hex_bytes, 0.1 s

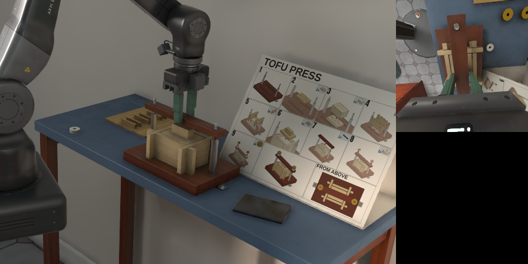R 5 557 1422, 0 100 0, 68 0 74, 31. Camera 698, 3 39 92, 100 -7 0

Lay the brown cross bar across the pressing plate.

8027FF83E800800800FFF
